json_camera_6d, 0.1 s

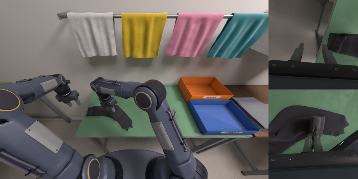R -151 145 631, 20 77 61, 84 19 -51, 4. L -426 108 643, -1 69 72, 99 -10 10, 48. Base. Head 0 45. Camera 622, 0 -71 -71
{"right": {"position": [-0.151, 0.145, 0.631], "rotation": [0.511, -0.611, 0.605, 0.836, 0.191, -0.514], "gripper": 0.004}, "left": {"position": [-0.426, 0.108, 0.643], "rotation": [-0.141, -0.713, 0.687, 0.990, -0.097, 0.103], "gripper": 0.048}, "base": [0.000, 0.000, 0.000], "head": [0.001, 0.786]}

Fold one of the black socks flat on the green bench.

{"right": {"position": [-0.166, 0.145, 0.642], "rotation": [0.473, -0.624, 0.622, 0.850, 0.139, -0.508], "gripper": 0.002}, "left": {"position": [-0.427, 0.108, 0.643], "rotation": [-0.141, -0.705, 0.695, 0.990, -0.103, 0.097], "gripper": 0.048}, "base": [0.000, 0.000, 0.000], "head": [0.002, 0.786]}
